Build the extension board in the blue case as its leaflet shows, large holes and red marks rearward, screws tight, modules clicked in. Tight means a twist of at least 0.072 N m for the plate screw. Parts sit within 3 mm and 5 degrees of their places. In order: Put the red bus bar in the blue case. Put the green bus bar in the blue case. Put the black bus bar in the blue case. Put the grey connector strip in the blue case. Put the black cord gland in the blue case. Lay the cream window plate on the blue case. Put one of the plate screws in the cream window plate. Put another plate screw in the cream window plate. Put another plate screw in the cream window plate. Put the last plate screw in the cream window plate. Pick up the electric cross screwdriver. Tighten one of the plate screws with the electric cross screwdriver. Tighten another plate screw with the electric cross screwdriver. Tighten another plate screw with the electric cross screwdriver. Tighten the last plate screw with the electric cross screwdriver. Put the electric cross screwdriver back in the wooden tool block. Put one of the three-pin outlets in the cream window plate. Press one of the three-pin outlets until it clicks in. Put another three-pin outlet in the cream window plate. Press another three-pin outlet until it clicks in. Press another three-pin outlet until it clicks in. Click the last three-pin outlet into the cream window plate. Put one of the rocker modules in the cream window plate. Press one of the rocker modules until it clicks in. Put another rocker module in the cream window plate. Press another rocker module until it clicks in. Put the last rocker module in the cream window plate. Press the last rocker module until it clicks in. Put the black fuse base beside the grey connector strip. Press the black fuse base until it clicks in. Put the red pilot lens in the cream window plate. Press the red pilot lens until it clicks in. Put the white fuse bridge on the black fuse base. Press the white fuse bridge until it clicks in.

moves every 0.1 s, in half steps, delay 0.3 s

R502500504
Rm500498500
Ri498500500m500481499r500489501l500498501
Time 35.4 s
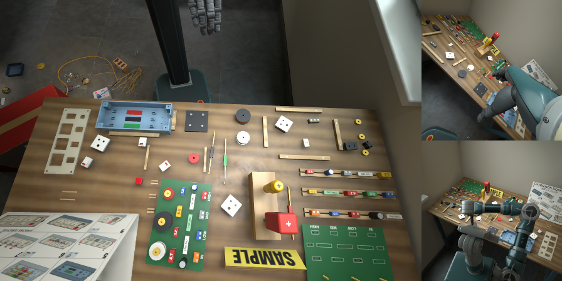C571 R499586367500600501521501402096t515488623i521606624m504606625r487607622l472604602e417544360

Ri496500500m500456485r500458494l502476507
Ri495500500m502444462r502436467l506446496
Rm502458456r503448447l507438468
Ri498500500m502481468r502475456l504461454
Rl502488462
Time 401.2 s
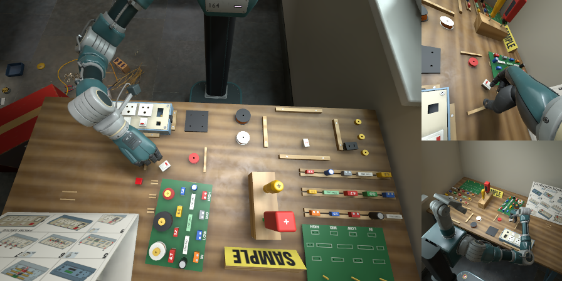C571 R458650291500600501572501431021t515522625i515571626m506544574r490541566l479539560e409628376

R505522497
hold
hold
hold
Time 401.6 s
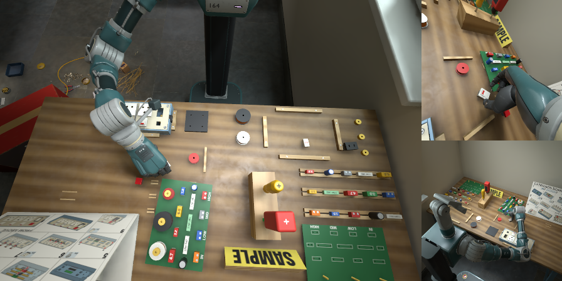C571 R462655287500600500564500423021t515522625i515571626m506544574r490540566l479539560e413631374

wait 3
R502510504
R502522504
R502528504501502502500
R501526502
R501516502
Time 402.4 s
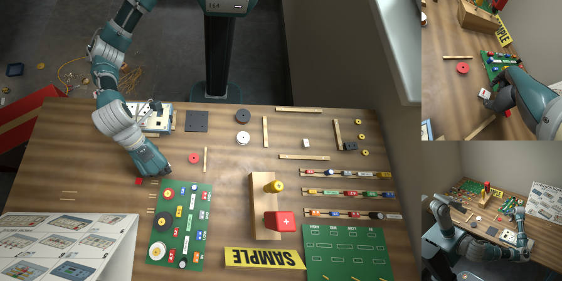C571 R463656287500600500564500423021t515522625i515571626m506544574r490540566l479539560e413632375

hold
hold
Rt500504500i500497500
Rt500506500i500495500
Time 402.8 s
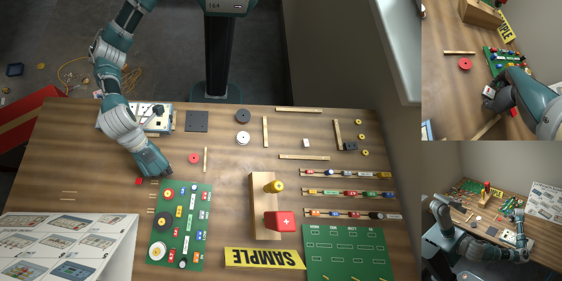C571 R462661287500600500564500423021t515522625i515571626m506544574r490540566l479539560e413633376

Rt500506500
Rt500505500i500495500
Rt500505500i500495500
Rt500505500i500494500
Rt500504499i500495499
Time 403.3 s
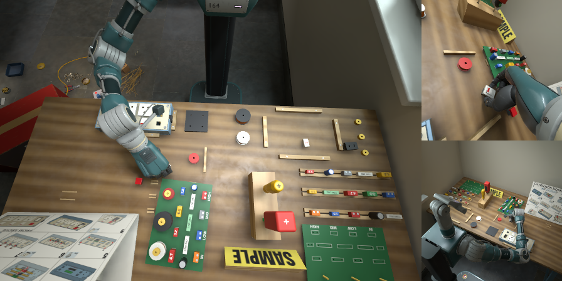C571 R462661287500600500563500423011t515529625i515566626m506544574r490540566l479539560e413633376

Rt501510496i501489496m500500497r500500498l500500498
Rt501517494i502483494r500500497
Rm500500497l501500497
Rt502518495i503484495m500500497r500500497l501501497
Rt502518495m500500497r500500497
Rm500500497l500500498
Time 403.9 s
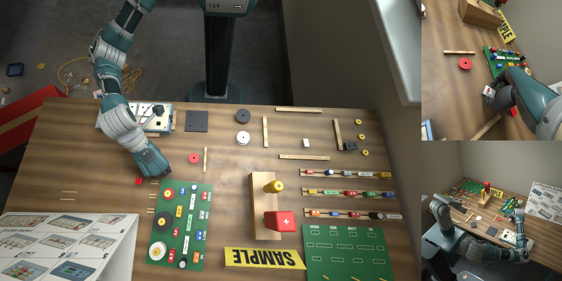C571 R462661287500600500563500423010t515529624i515564625m506544572r490540564l479539558e413633376

Rm500500497r500500497l500500498
hold
R503496501m500500497r500501497l500501498
R503482501
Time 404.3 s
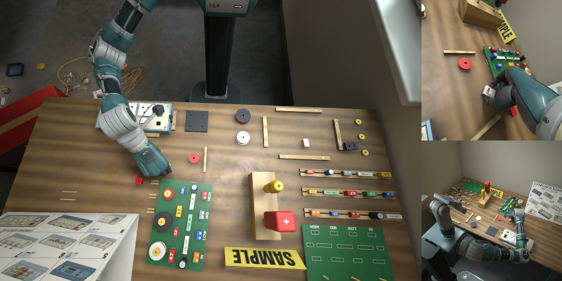C571 R462661287500600500563500423009t515530624i516564625m506544568r490540560l479540554e413633376

R503466501m500500497r500501498l500501498
R502462504
R502466504m500501498r499501498
R501466502
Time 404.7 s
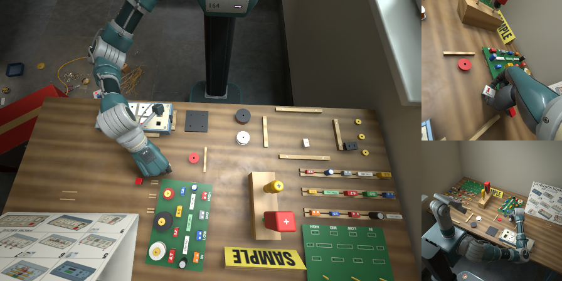C571 R462656286500600500563500423009t515530624i516564625m506544564r490541557l479541552e413632375

R503464501m500501499r499501499l500501499
R504478503
R503490501
hold
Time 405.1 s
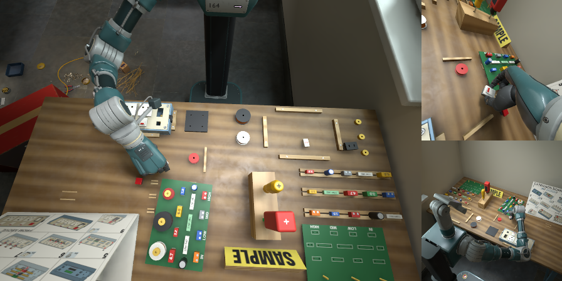C571 R462651287500600500563500423010t515530624i516564625m506545563r490542556l478541551e412629373

hold
B500501500
B499507500
B496519500
B493533500
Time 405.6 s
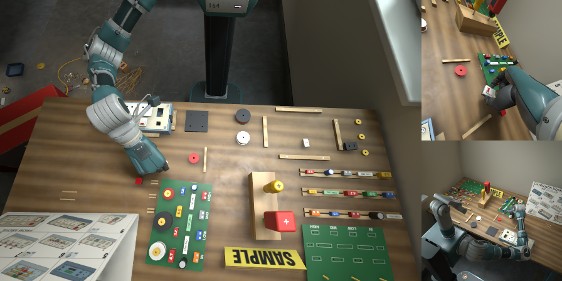C571 R462649287500600500563500423010t515530624i516564625m506545563r490542556l478542551e412629372

B490546500
B488555501
B487561501
R499500503 B487563500
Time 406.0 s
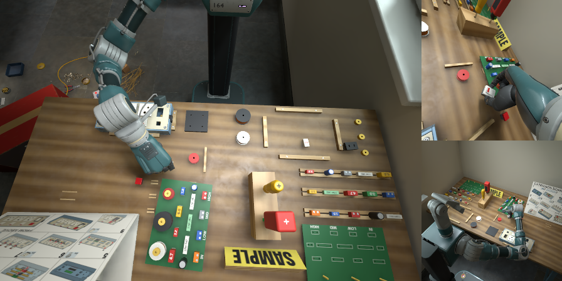C571 R474649288500600500563500423010t515530624i516564625m506545563r490542556l478542551e425629374

B487562500
B488557500
B489549500
B492538500
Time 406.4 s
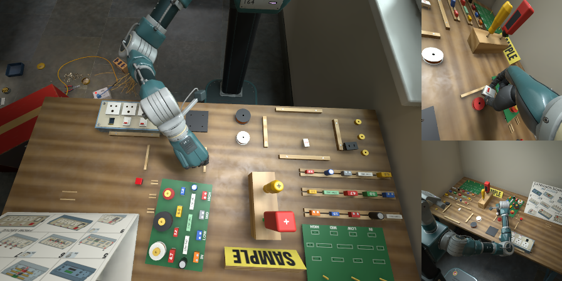C571 R498649292499600500564500423010t515530624i516564625m506545563r490542556l478542551e451629378

B495525500
B498512500
hold
hold
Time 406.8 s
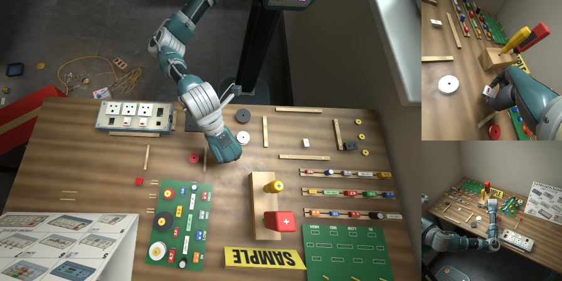C571 R519649295499600500564500423010t515530624i516564625m506545563r490542556l478542551e468629381

hold
hold
hold
hold
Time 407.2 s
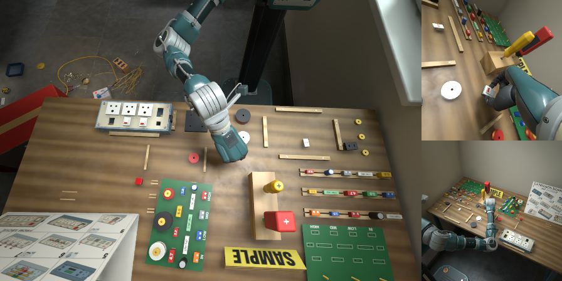C571 R518650295500600500564500423010t515530624i516564625m506545563r490542556l478542551e468629381

hold
hold
R486492507500510500500
R468484512500522500500
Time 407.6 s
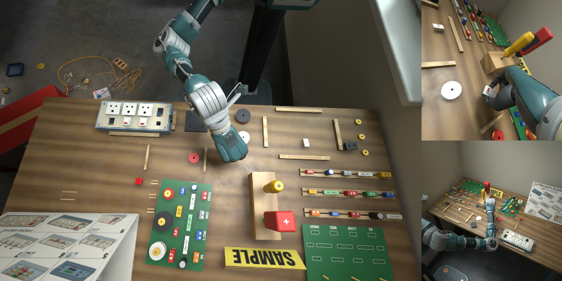C571 R519649295500600500564500423010t515530624i516564625m506545563r490542556l478542551e469629381

R440474519500538500500
R419468526500550500500
R401466531498562501500
R393468532498568501500t503517495r500501500
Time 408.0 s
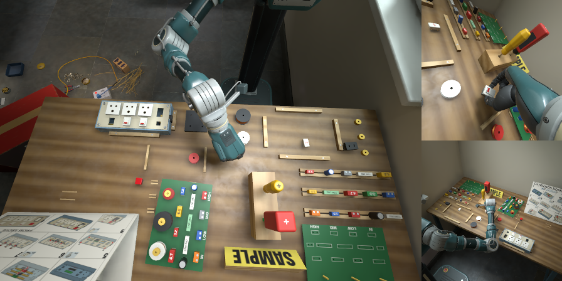C571 R512647297500600500551500414010t515530624i516564625m506545563r490542556l478542551e465628385

R389474534500572500500
R388480535500572500500
R388486535501572502500
R388492535501574502500
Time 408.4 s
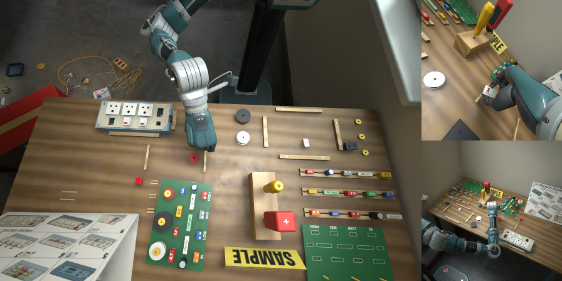C571 R490641304500600499506499400010t516530624i516564625m506545563r490543556l478542551e455623397

R388496535500574500500
R386498536500574500500
R386500536501574502500
R386504536501574502500
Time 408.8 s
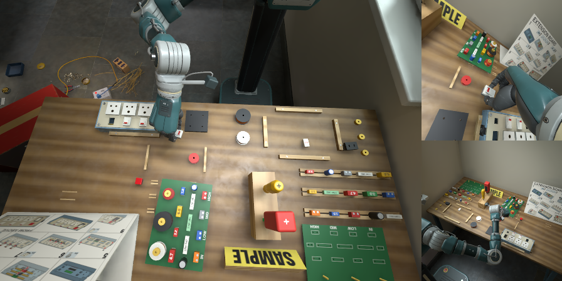C571 R466639311500600499455499411010t516530624i516564625m506545563r490543556l478542551e450619406

R386506536500574500500
R386512536500574500500
R389516534501572502500e501496493
R396520533501568502500
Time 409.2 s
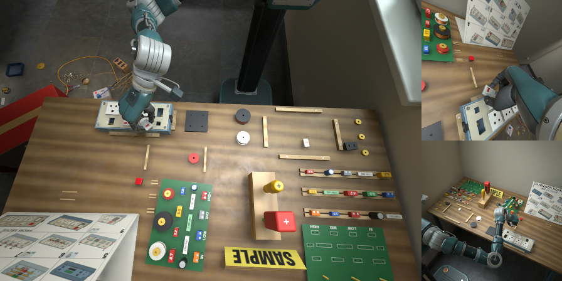C571 R445639317499600499419499441010t516530624i516564625m506545563r490543556l478542551e448617410

R414518529501556502500
R435518522500544500500
R462522513501528502500
R481528507501514502500
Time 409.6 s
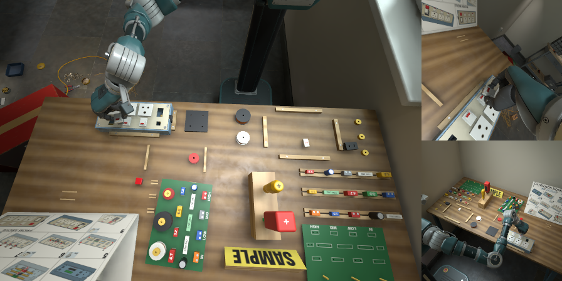C571 R420643324499600499400499491010t516530624i516564625m506545563r490543556l478542551e448616408

R496522505
hold
hold
hold
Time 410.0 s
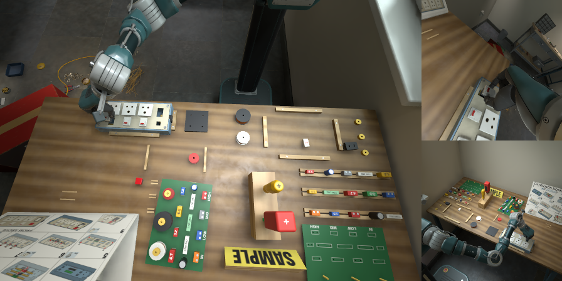C571 R414647326498600500400498505010t516530624i516564625m506545563r490543556l478542551e449618406

R503498501
hold
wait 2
R501508502502498499500
R498518501504498498500
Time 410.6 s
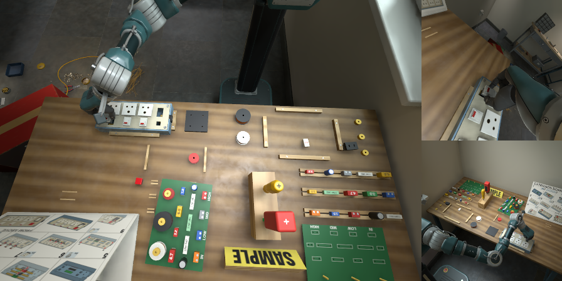C571 R414648326498600500400498505010t516530624i516564625m506545563r490543556l478542551e449618406

R498522501
R501518502
R504510503t501517495
hold
hold
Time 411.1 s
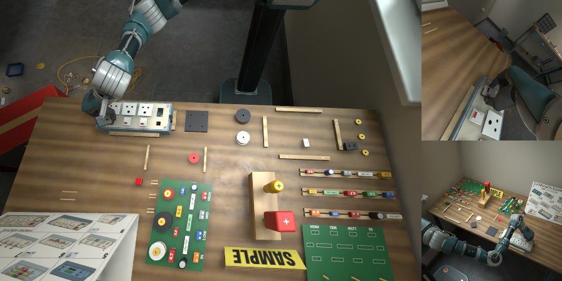C571 R413652326499600502400499504010t516530624i516564625m506545563r490543556l478542551e450619406

R503506501t501521493i503479493
R503512501i502480493m500500501
R502512504t501507498i501493498m500500501
Rt501499500i500501500m500500499
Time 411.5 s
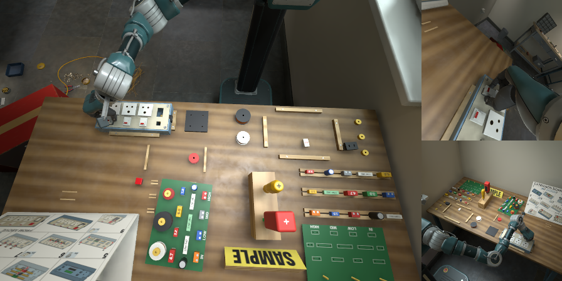C571 R413652326499600501400499504010t516530624i516564625m506545563r490543556l478542551e450619406

Rt501498500i501501500m500500499
Rt500498500i500502500
Rt500498500i500502500
Rt500497500i500503500
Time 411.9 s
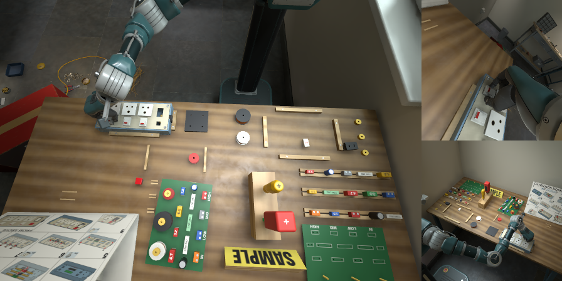C571 R413653326499600501400499504012t516528624i516565625m506545563r490543556l478542551e450620406

hold
R503498501i500503500
R503484501t500497500
R501470502t501498500
R495468503t500499500i500499500m500499505r500498503l500499503
R486476503497500499500m500498507r500497504
